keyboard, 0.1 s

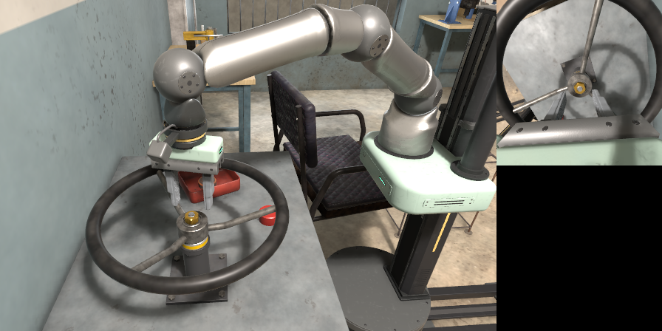R -100 381 484, -1 100 -2, -99 -1 17, 50. Base. Camera 589, 0 54 84, 100 0 0

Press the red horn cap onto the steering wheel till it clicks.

> d11 r11 w13 k2 e2 j2
